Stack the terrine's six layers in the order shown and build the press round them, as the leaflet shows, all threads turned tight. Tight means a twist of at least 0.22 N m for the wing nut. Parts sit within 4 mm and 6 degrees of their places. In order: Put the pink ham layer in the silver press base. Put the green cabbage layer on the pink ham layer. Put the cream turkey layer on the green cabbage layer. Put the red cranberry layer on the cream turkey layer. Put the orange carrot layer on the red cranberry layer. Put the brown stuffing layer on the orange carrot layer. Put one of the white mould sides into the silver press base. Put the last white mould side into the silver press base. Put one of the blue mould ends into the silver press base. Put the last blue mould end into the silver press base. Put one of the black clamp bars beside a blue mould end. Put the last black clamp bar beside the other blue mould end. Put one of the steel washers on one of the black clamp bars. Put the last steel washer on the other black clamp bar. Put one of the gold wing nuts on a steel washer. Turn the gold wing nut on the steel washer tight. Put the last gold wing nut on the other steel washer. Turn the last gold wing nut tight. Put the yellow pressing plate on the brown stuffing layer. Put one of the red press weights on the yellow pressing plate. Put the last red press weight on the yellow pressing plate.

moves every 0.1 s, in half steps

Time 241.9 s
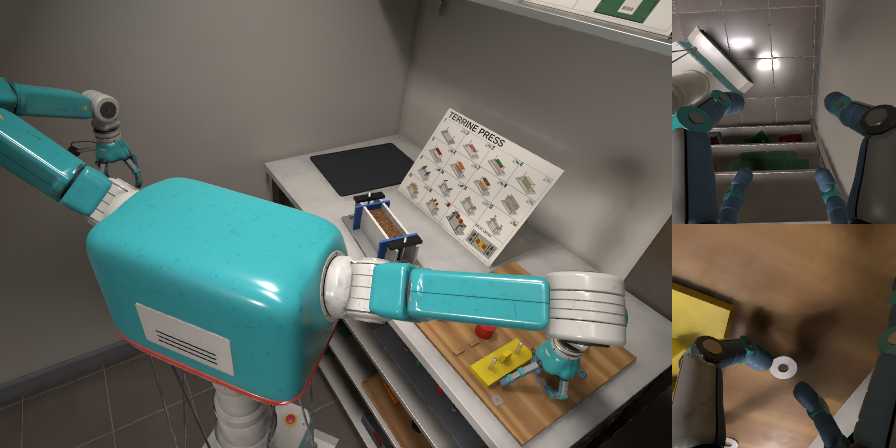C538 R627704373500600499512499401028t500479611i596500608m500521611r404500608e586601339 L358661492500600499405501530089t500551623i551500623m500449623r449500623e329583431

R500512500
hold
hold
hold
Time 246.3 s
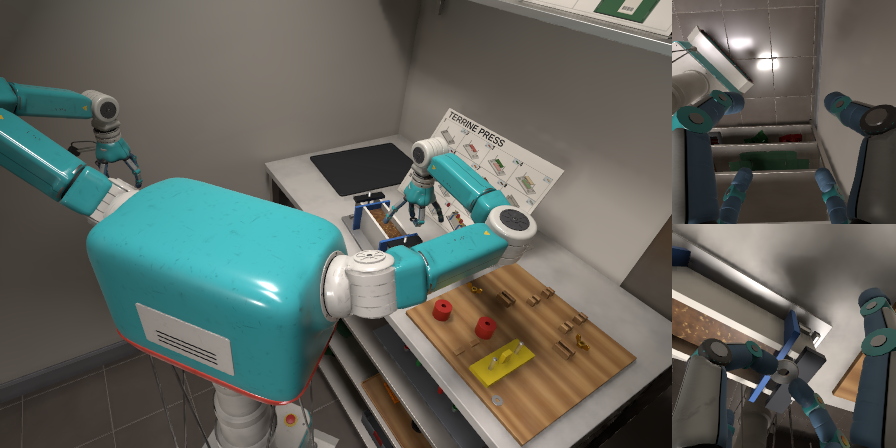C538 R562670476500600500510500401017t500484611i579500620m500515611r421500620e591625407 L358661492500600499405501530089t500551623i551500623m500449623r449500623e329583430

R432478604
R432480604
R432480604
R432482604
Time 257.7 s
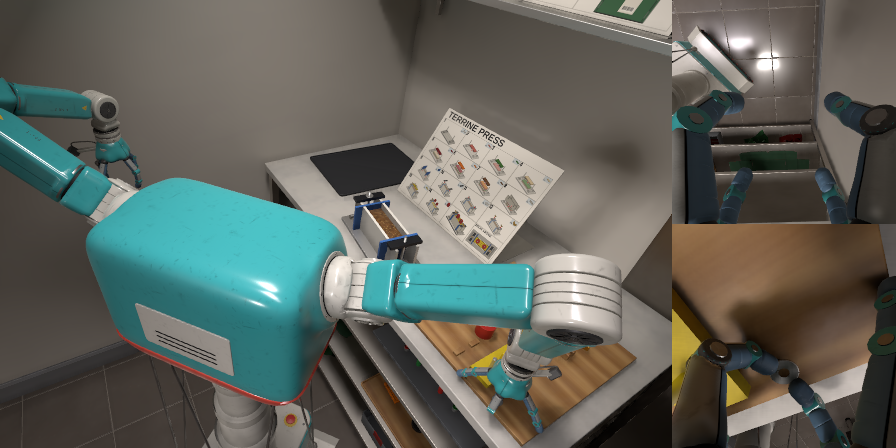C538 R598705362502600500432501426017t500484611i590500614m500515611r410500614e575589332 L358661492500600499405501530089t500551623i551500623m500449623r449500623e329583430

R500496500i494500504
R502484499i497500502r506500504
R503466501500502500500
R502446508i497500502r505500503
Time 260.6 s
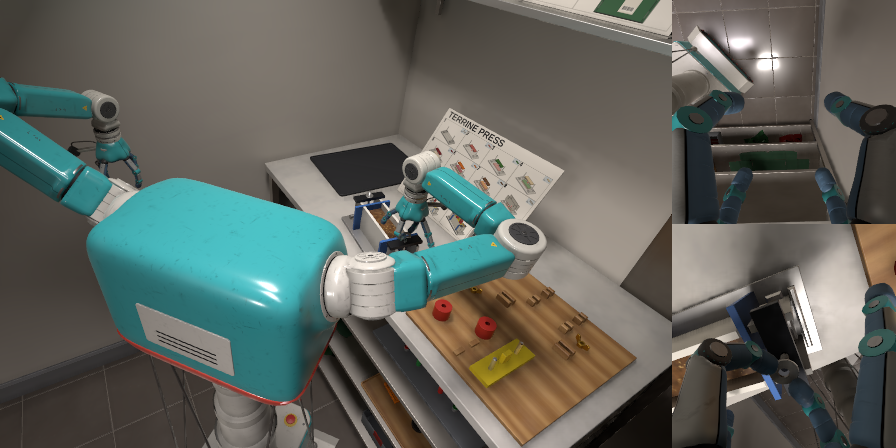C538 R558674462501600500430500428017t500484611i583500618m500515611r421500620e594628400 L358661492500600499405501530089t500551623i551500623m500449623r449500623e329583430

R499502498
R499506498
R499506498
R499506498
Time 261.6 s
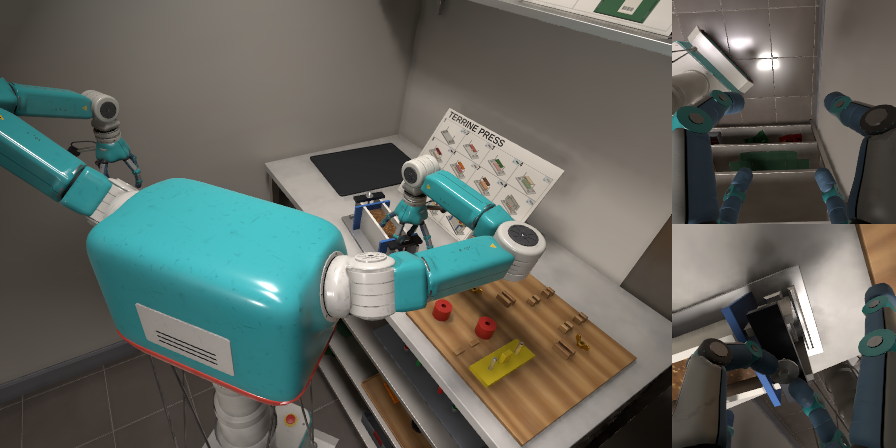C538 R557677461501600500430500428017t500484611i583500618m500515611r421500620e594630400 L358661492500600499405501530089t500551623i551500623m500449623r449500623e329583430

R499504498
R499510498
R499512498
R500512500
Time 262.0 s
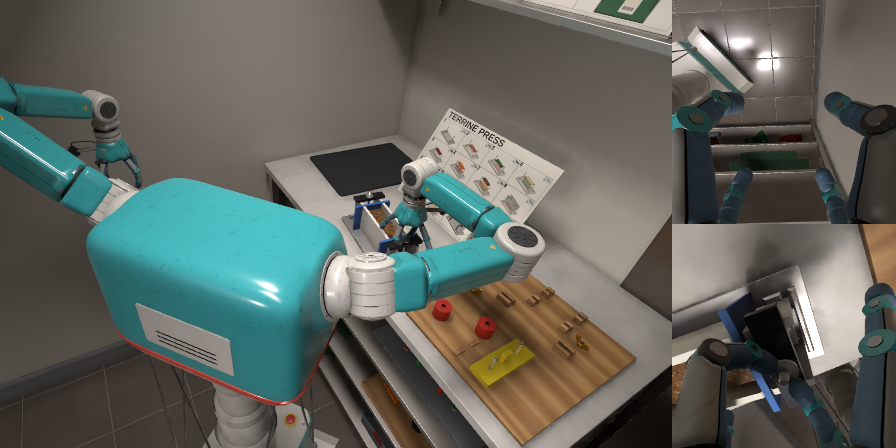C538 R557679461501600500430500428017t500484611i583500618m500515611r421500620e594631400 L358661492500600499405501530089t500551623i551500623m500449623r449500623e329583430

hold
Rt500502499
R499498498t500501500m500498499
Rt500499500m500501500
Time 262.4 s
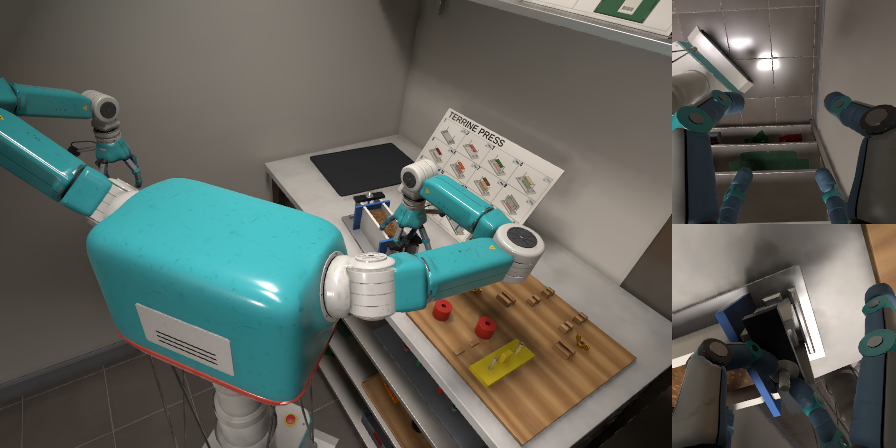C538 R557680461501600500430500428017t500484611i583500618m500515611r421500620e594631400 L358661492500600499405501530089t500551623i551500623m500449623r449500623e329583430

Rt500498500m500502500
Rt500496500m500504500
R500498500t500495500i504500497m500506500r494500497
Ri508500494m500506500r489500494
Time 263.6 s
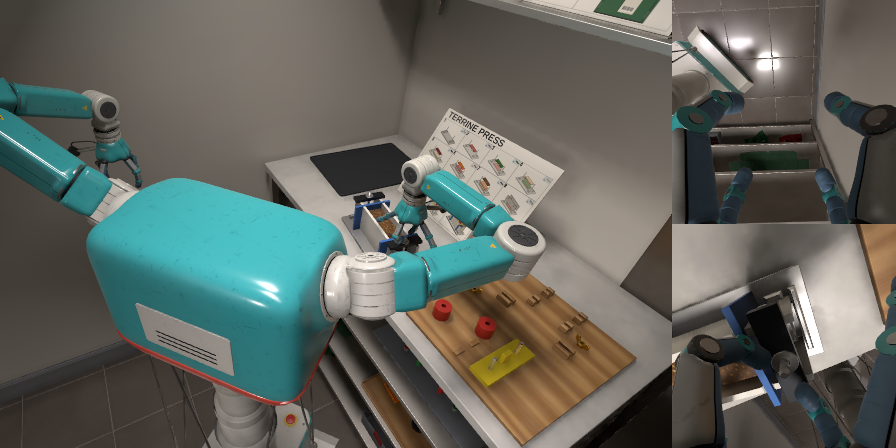C538 R557677461500600500430500428031t500478611i596500609m500522611r406500610e594629400 L358661492500600499405501530089t500551623i551500623m500449623r449500623e329583430

R500482500
R500492500
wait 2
Rt500499502m500501502
Rt500489509m500511509
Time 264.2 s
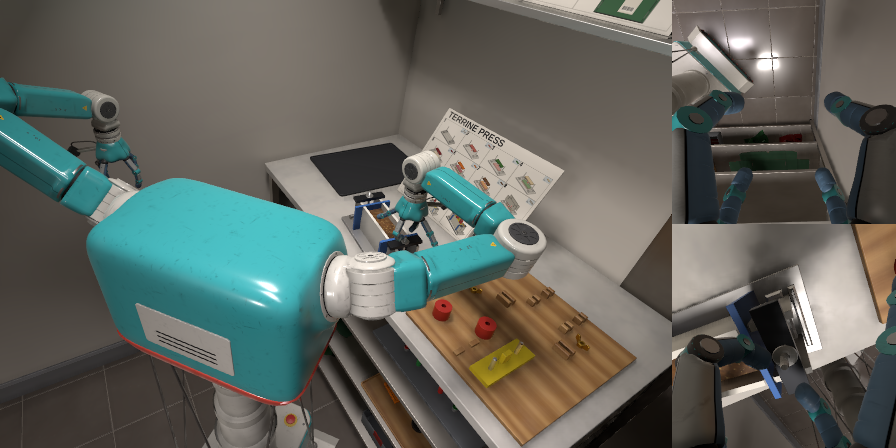C538 R557674462501600500430500428032t500477611i596500609m500523611r406500610e594628400 L358661492500600499405501530089t500551623i551500623m500449623r449500623e329583430

Rt500476513m500529514
Rt500460511m500539511
Rt500462504m500536504
Rm500526498
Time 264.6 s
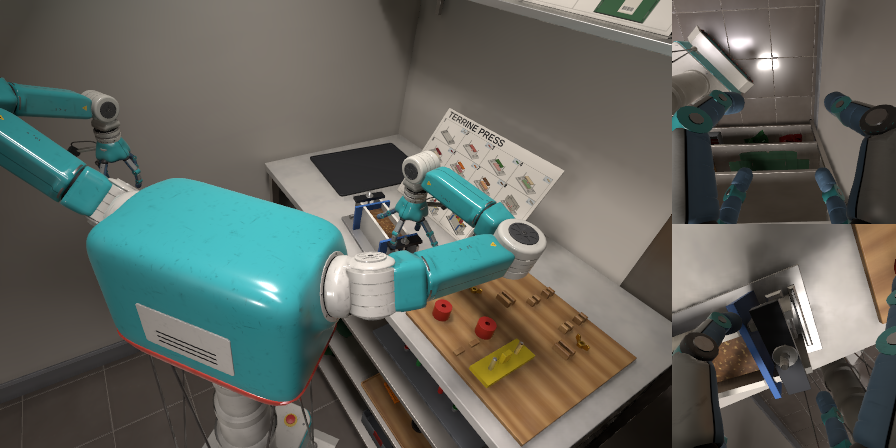C538 R557674462501600500430500428106t500440626i596500609m500559626r406500610e594628400 L358661492500600499405501530089t500551623i551500623m500449623r449500623e329583430

Rt500488497
hold
hold
R506480495t500509500m500492500
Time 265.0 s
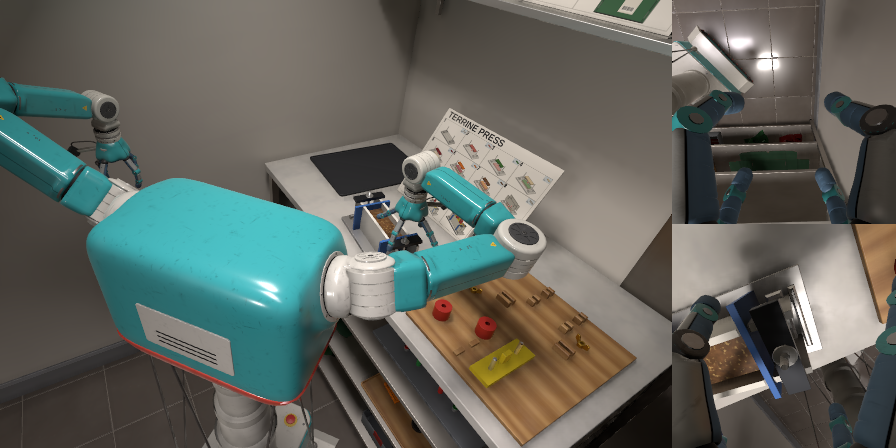C538 R557674462501600500430500428126t500428623i596500609m500573623r405500610e594628400 L358661492500600499405501530089t500551623i551500623m500449623r449500623e329583430

R515468490500498500500t500515500m500488500
R536476477499484498500m500489500
R556494465499464498500t500508500m500490500
R577506452500448500500t500505500m500489500
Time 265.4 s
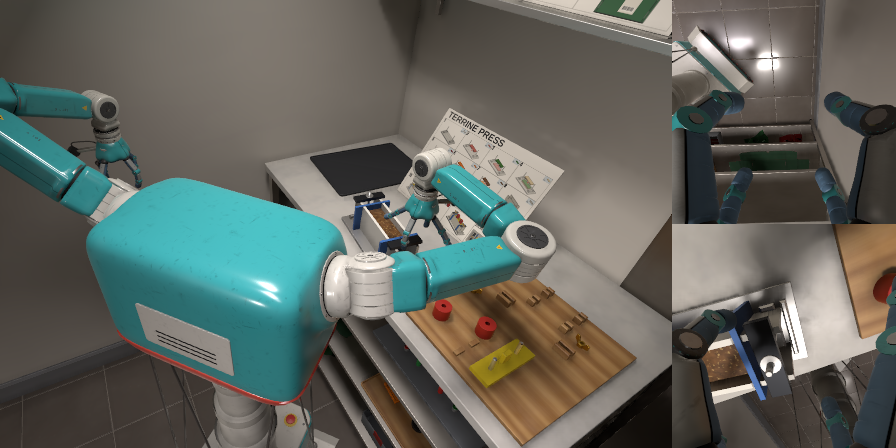C538 R565670457501600500440500420103t500443623i596500609m500560624r405500610e596626394 L358661492500600499405501530089t500551623i551500623m500449623r449500623e329583430

R591512445500440500500t500504500m500489500
R599518439500436500500t500505500m500489500
R602520437500434500500t500506500m500489500
R604520436500434500500t500507500m500489500
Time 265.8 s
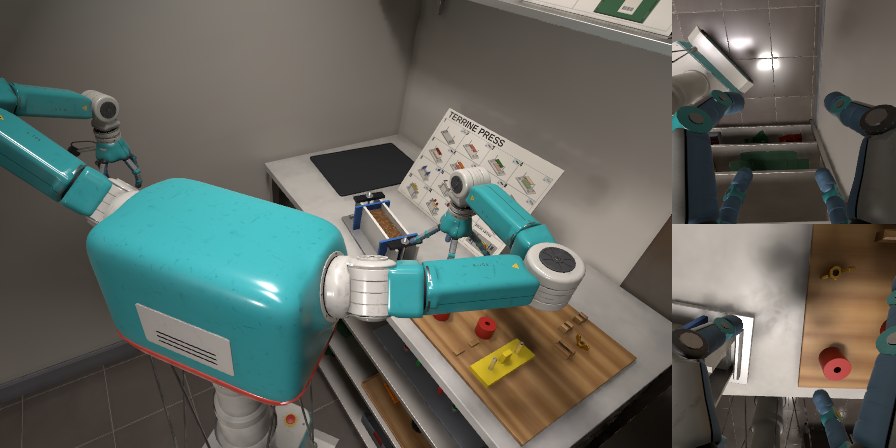C538 R586674444501600500483500402084t500449623i596500609m500546624r405500610e599622374 L358661492500600499405501530089t500551623i551500623m500449623r449500623e329583430

R605518438500434500500t500508500m500489500
R605518438500432500500t500508500m500488500
R602520437500432500500t500507500m500487500
R604520436499434498500t500511500m500487500
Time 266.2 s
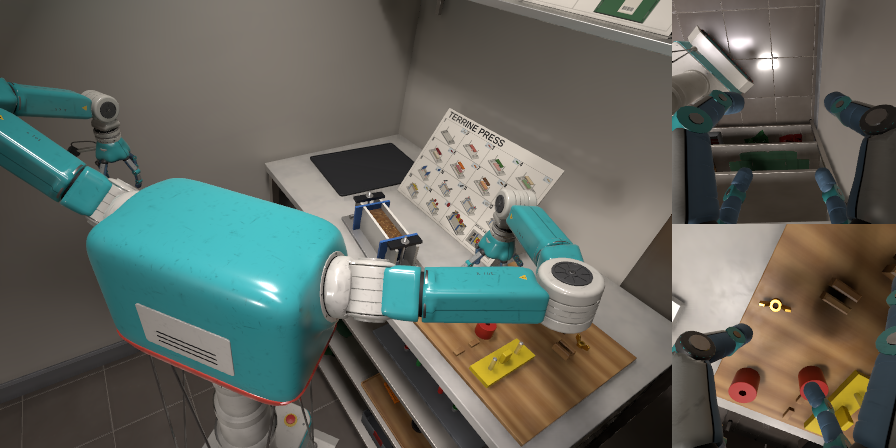C538 R608679431500600500531500405061t500458623i596500609m500533624r405500610e597617360 L358661492500600499405501530089t500551623i551500623m500449623r449500623e329583430

R604520436499434498500t500512500m500488499
R605520438502432499500t500512500m500493499r499500499
R603520438502432499500t500512500m500495500
R602520437500434500500t500502499m500496499
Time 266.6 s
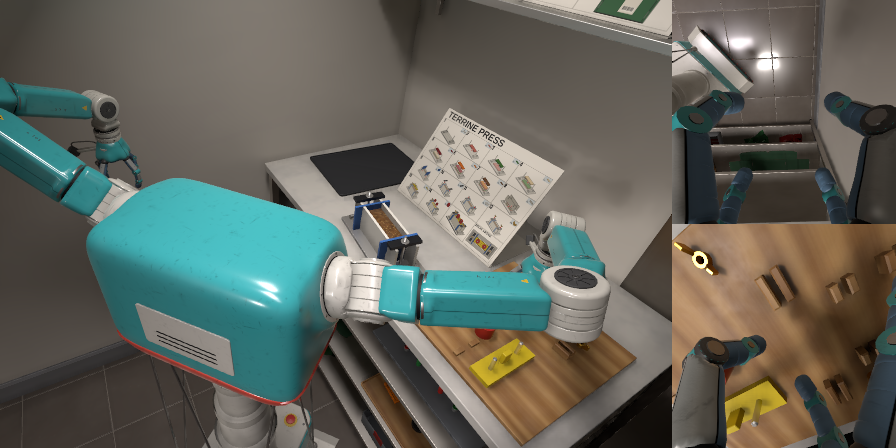C538 R631683417500600501572500431036t500473623i596500609m500522623r405500610e596616355 L358661492500600499405501530089t500551623i551500623m500449623r449500623e329583430

R602520437499434498500t500504498i497500503m500490497r501500500
R600520440499432498500t500503500i501500500m500499500r498500498e506524517
R594518443499434498500t500505500i499500501m500497499r498500498
R579516453500444500500t500505499i497500502m500496498r501500500
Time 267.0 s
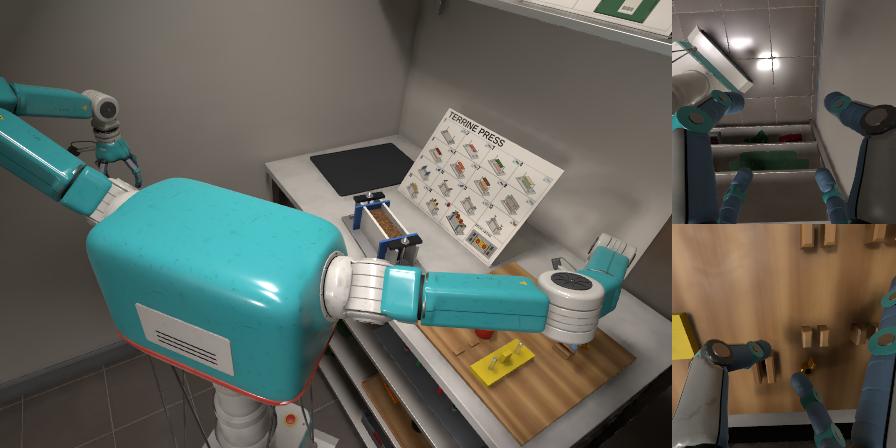C538 R653687404500600500596500473027t500477623i595500610m500518622r407500611e598622359 L358661492500600499405501530089t500551623i551500623m500449623r449500623e329583430

R561518462500456500500t500500501i501500499m500502501r497500497
R539520476501476497500t500501500i502500498m500499500r497500497
R522522486t500500501i502500498m500505502r497500498
R510516493499498498500i503500497
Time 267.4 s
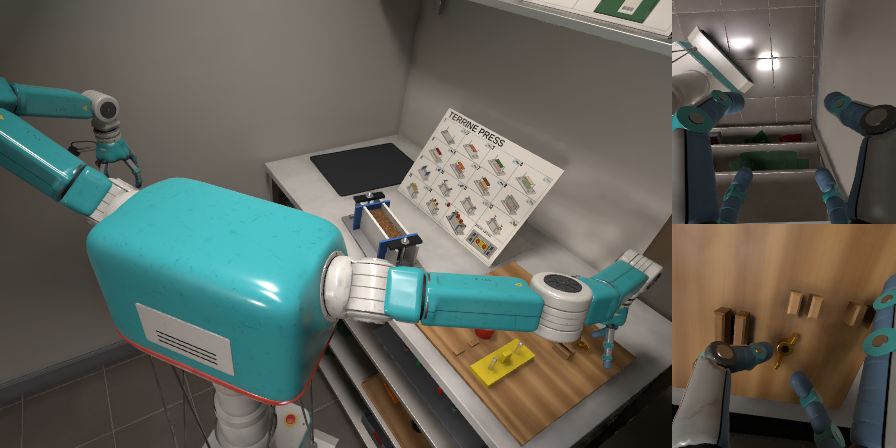C538 R662692399500600501600500493025t500479623i593500612m500517622r409500613e599628364 L358661492500600499405501530089t500551623i551500623m500449623r449500623e329583430

Ri502500498r497500497
Ri502500498r496500497
hold
Ri502500498
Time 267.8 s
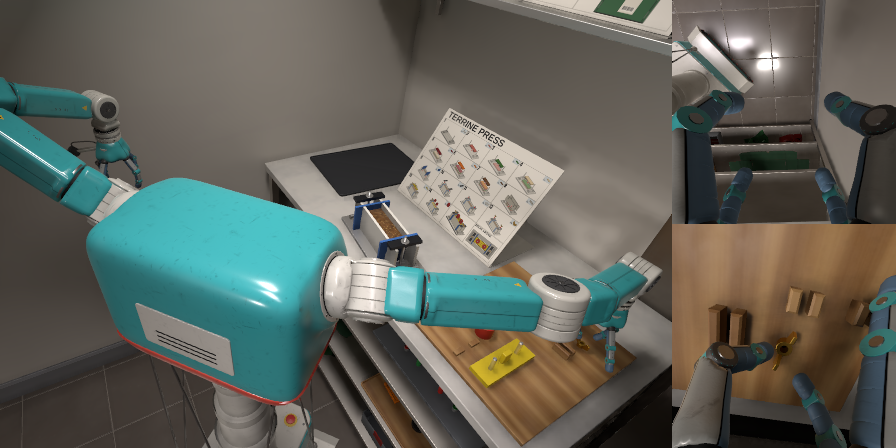C538 R663693398501600500600499493027t500479623i590500614m500520623r404500609e599629365 L358661492500600499405501530089t500551623i551500623m500449623r449500623e329583430

Ri503500497
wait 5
R500508500
R498520501
R498524501501498502500
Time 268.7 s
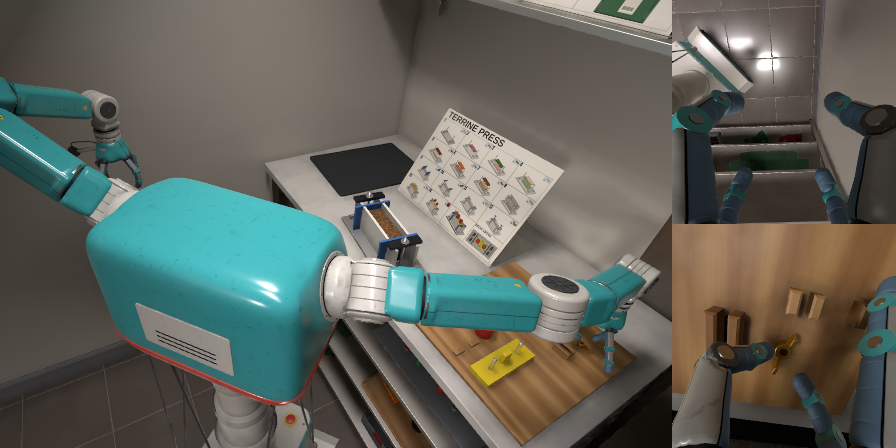C538 R663696398501600500600499493028t500479623i590500614m500520623r404500609e599630365 L358661492500600499405501530089t500551623i551500623m500449623r449500623e329583430

R500522500
R500520500500500500500
R499520498t500504500i506500495m500496500
Rt500505500m500495500
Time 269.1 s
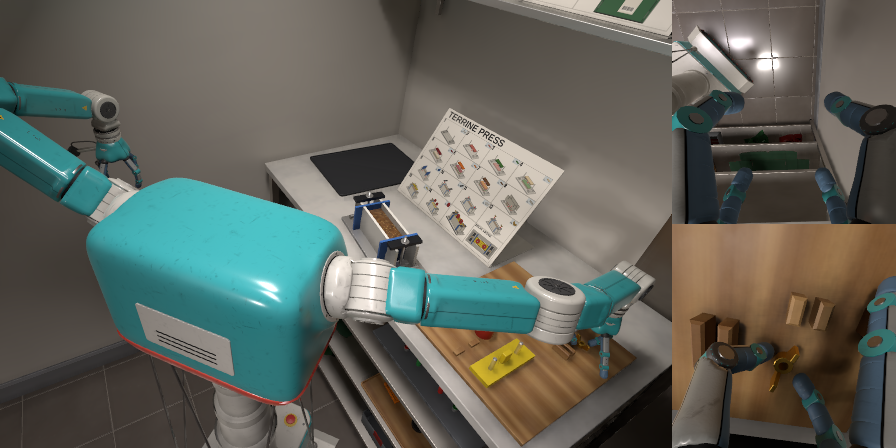C538 R663701398500600500600500494026t500480623i591500613m500520623r404500609e599633366 L358661492500600499405501530089t500551623i551500623m500449623r449500623e329583430

Rt500505500m500495500
R500496500t500505500m500495500
Rt500505500i502500498m500495500
Rt500505500m500495500
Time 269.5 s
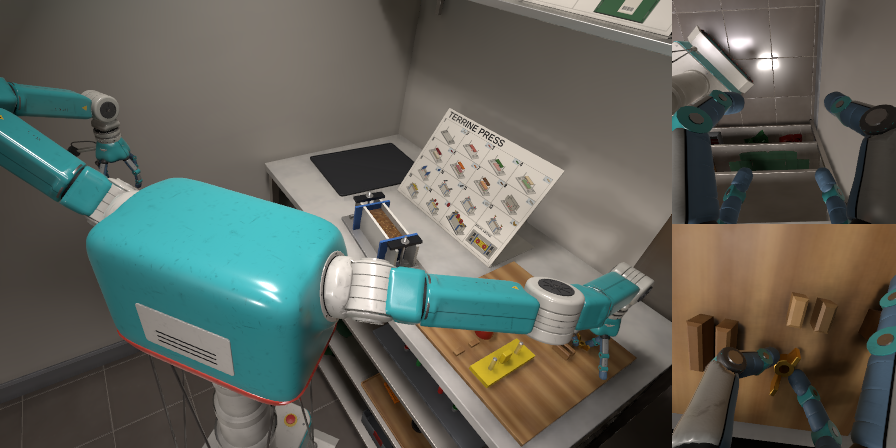C538 R663701398500600500600500494014t500486623i595500610m500514623r404500609e599633366 L358661492500600499405501530089t500551623i551500623m500449623r449500623e329583430

Rt500502500
Rt500503498i501500499m500494497r501500500
Rt500506496i499500501m500489494r504500503
Rt500509494i496500503m500486491r505500504
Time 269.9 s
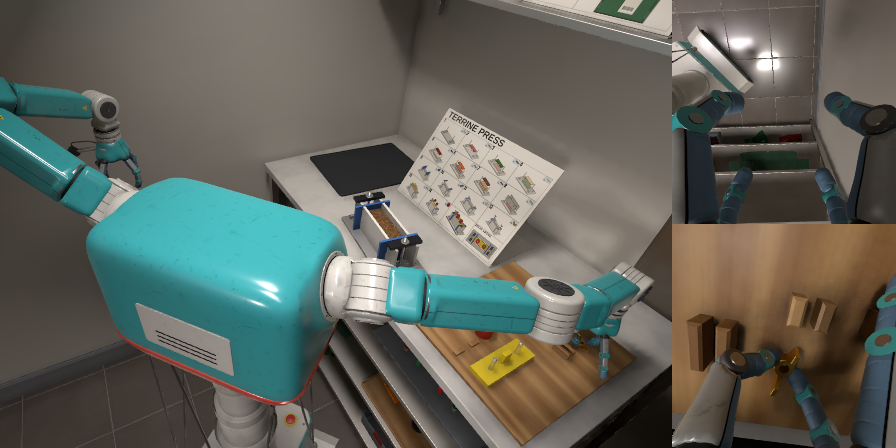C538 R663701398500600500600500494012t500487623i594500611m500512623r406500610e599633366 L358661492500600499405501530089t500551623i551500623m500449623r449500623e329583430

R499496498i494500505m500488493r505500504
R499482498t500510495i494500505m500488493r505500504
R496466502i495500504m500488494r505500504
R478460514500496500500i496500503r506500504
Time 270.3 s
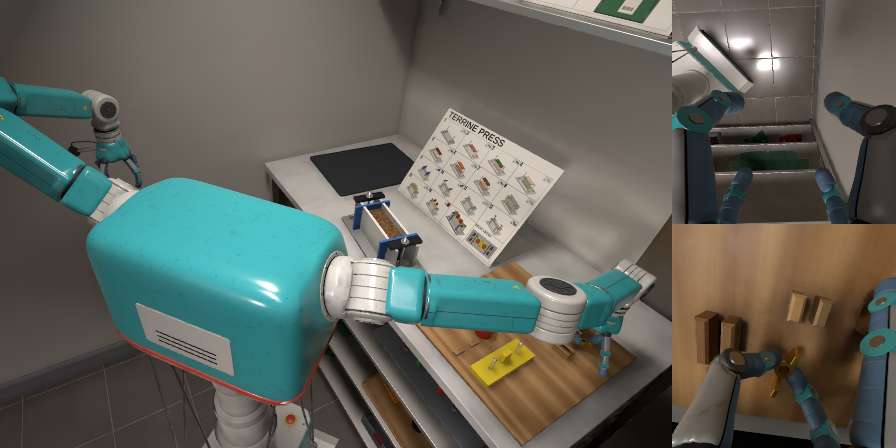C538 R662698399500600500600500494011t500488623i588500616m500512623r411500614e599631365 L358661492500600499405501530089t500551623i551500623m500449623r449500623e329583430

R455462527500492500500
R429466541500482500500i498500501m500487493r506500503
R410468552500474500500r506500503
R399468558500472500500r506500503
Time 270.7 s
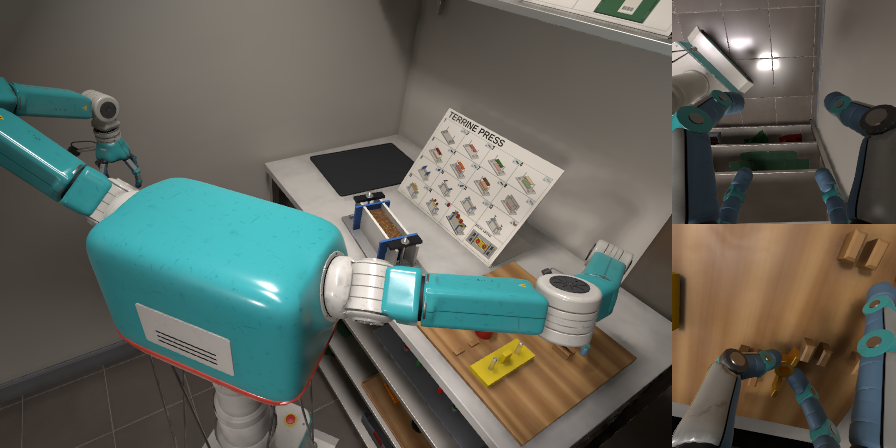C538 R651692405500600500600500504011t500488623i585500618m500512623r417500618e598622358 L358661492500600499405501530089t500551623i551500623m500449623r449500623e329583430

R395468562500472500500i497500502
R393468563501472502500i496500502r504500502
R395468562501472502500
R395470562500472500500
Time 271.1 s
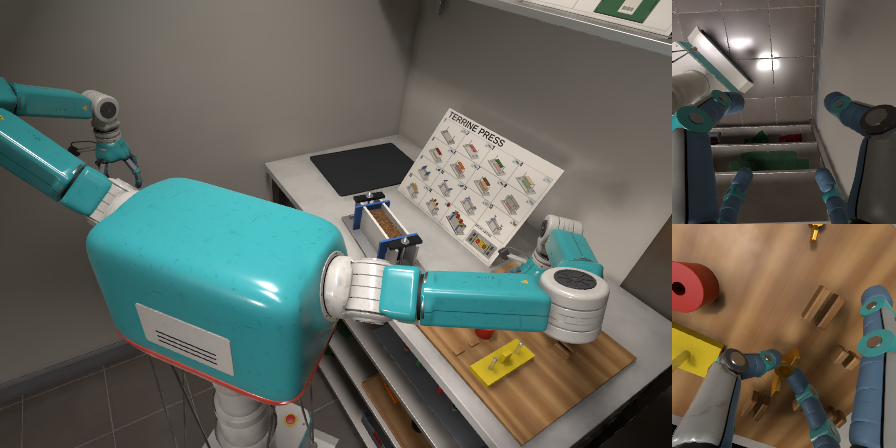C538 R626685421500600500596499527011t500488623i581500620m500512623r423500621e597617356 L358661492500600499405501530089t500551623i551500623m500449623r449500623e329583430

R395470562500472500500i497500501r502500501
R395468562501472502500
R395468562501474502500i496500502
R396470560500474500500e508518552
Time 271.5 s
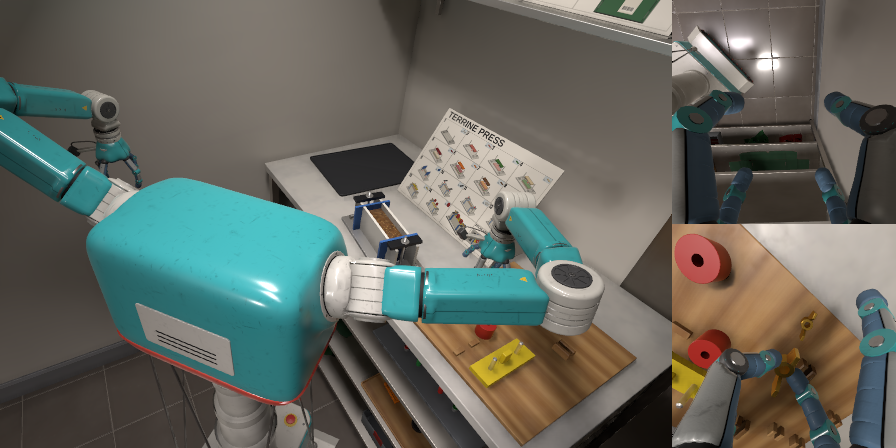C538 R603678434500600500589499546011t500488623i578500621m500512623r424500621e598620362 L358661492500600499405501530089t500551623i551500623m500449623r449500623e329583430

R396470560500472500500
R395468562500472500500
R395468562500472500500
R397470562498472501500
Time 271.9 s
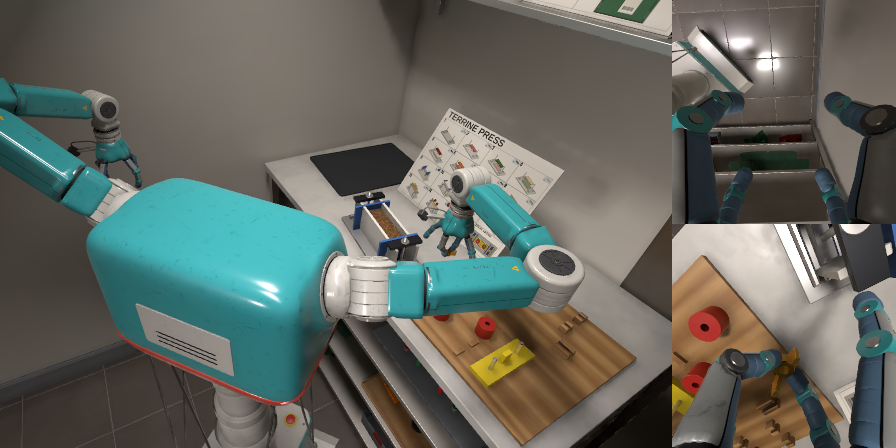C538 R580672448501600500577499563011t500488623i576500622m500512623r424500621e599625379 L358661492500600499405501530089t500551623i551500623m500449623r449500623e329583430

R399472558500474500500
R410476552500476500500
R425484543500478500500
R451500527501488502500
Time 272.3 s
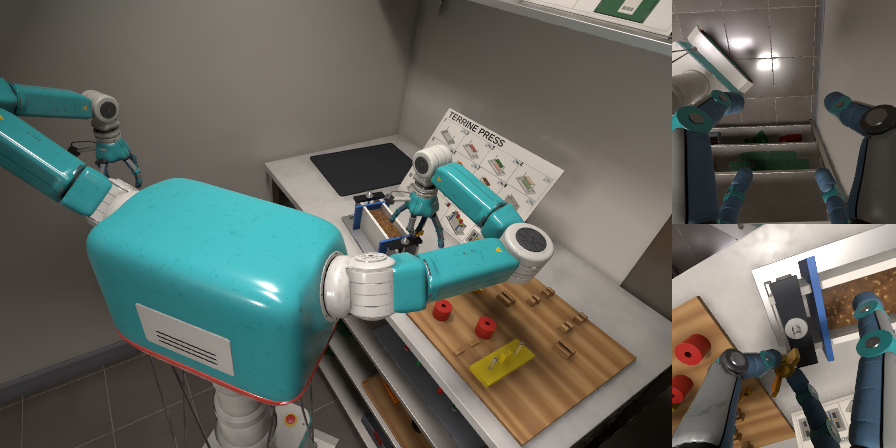C538 R562668458501600500566500575011t500488623i576500622m500512623r424500621e595628398 L358661492500600499405501530089t500551623i551500623m500449623r449500623e329583430

R475512513
R493512504
hold
hold
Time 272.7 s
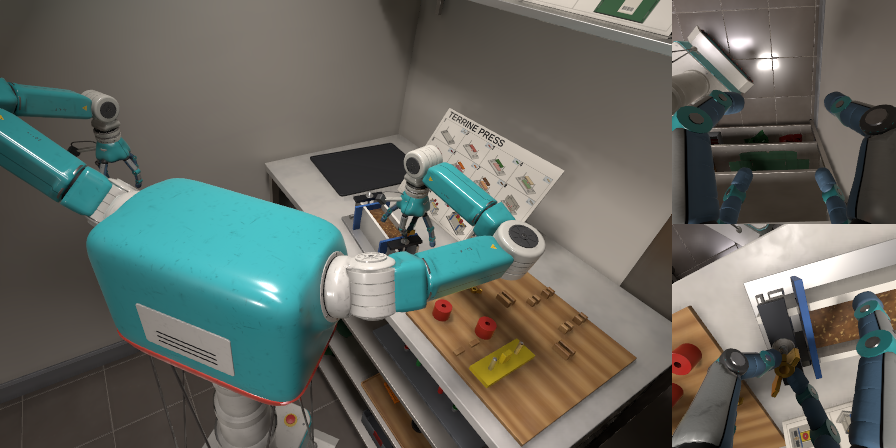C538 R557670461500600500563500578011t500488623i576500622m500512623r424500621e594630401 L358661492500600499405501530089t500551623i551500623m500449623r449500623e329583430

hold
R499500498
R499504498
R499506498
R499506498
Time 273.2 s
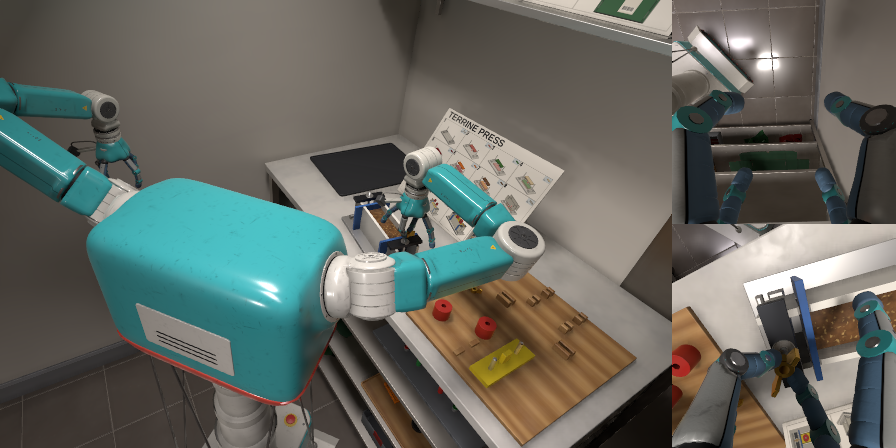C538 R557671461500600500563500577011t500488623i576500622m500512623r424500621e594630401 L358661492500600499405501530089t500551623i551500623m500449623r449500623e329583430

R500506500
R500506500
hold
R499500498
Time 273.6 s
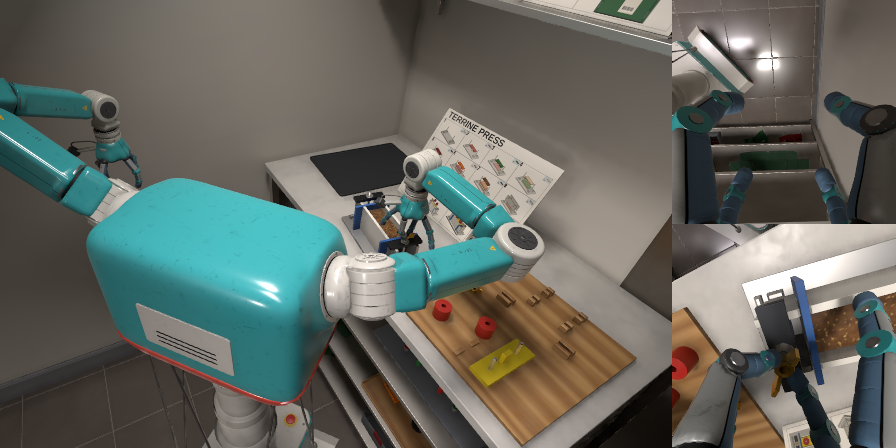C538 R557673461500600500563500577011t500488623i576500622m500512623r424500621e594631401 L358661492500600499405501530089t500551623i551500623m500449623r449500623e329583430

hold
hold
hold
R499504498t500514492i502500499m500479487r498500500
R499510498498500501500t500520487m500471478
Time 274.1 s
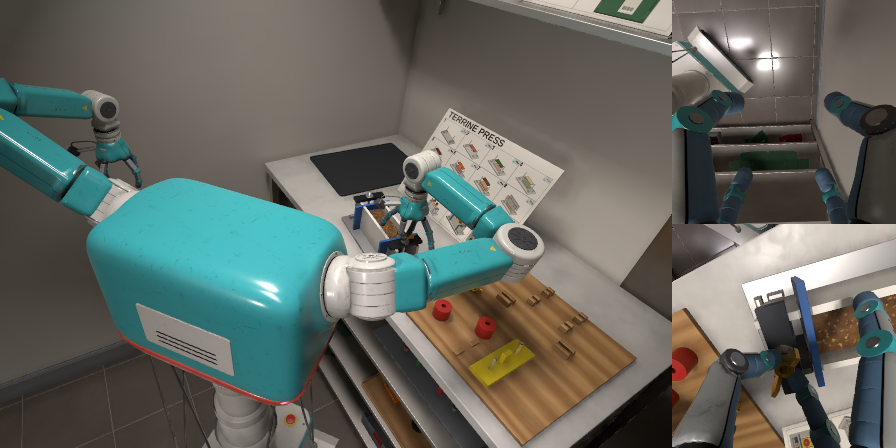C538 R557674461500600500563500577010t500488622i576500622m500512623r423500621e594631400 L358661492500600499405501530089t500551623i551500623m500449623r449500623e329583430

R500508500t500520487i501500499m500470478r499500500
R500502500t500515491m500476485r501500500
Rt500505497i499500500m500492496r501500500
Rt500499500m500501500
Rt500498500m500502500
